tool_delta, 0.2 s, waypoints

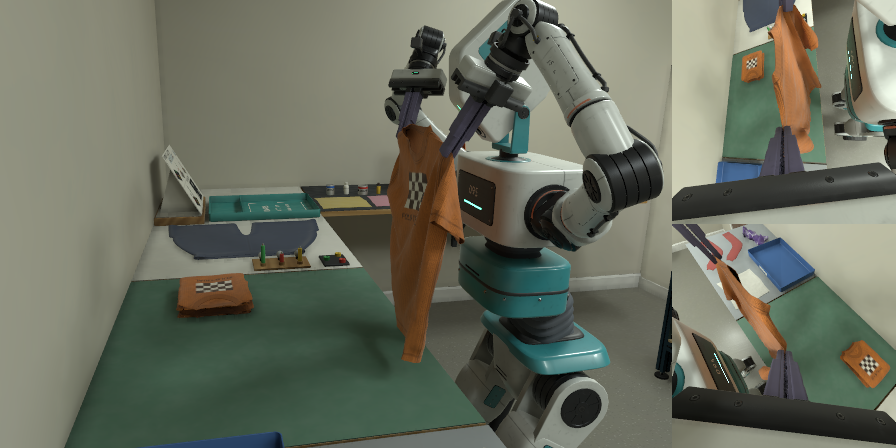R 160 125 1338, -27 85 -46, -85 1 53, 3. L 212 125 1048, -40 85 34, 90 30 31, 3. Base. Camera 1416, 0 25 97, 100 -1 0

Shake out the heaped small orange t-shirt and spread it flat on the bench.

R500500500500500500497 L500500500500500500502 B500500500
